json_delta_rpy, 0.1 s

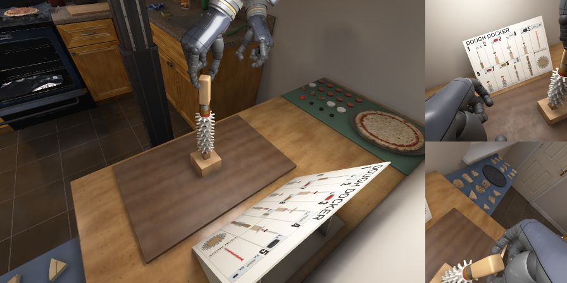R 519 -10 357, 0 0 -100, 8 -100 0, 18, tips 8 24 124, 18 69 126, 6 45 63, -10 43 56, -22 41 51. L 440 193 316, 0 -41 -91, -100 0 0, 30, tips 16 -16 107, 16 -78 108, 6 -44 74, -10 -40 66, -22 -39 59. Base. Camera 878 -225 584, -57 39 -72, 55 84 2

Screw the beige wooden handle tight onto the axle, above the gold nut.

{"right": {"position": {"x": -2.7, "y": -2.6, "z": 8.2}, "grip": 0.45, "thumb": {"thumb_x": 2.3, "thumb_y": -8.1, "thumb_z": 0.0}, "index": {"index_x": -0.6, "index_y": 10.1, "index_z": -0.5}, "middle": {"middle_x": 0.0, "middle_y": 0.4, "middle_z": 1.8}, "ring": {"ring_x": 0.0, "ring_y": -0.6, "ring_z": 2.2}, "little": {"little_x": 0.0, "little_y": -0.1, "little_z": 1.1}}}
